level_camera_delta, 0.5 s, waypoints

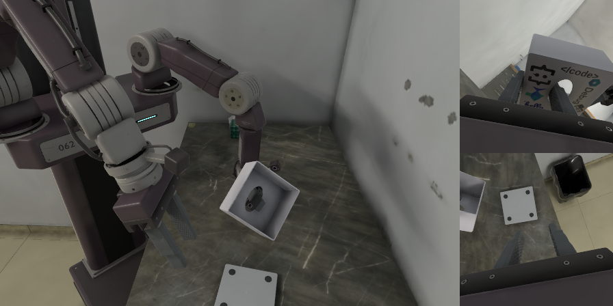R -77 410 340, 34 94 -6, -16 0 -99, 48. L 86 462 478, 13 -34 -93, -80 -59 11, 44. Camera 611, 0 55 84, 100 0 0

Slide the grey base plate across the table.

R598620535500465496500 L513501534502499494486
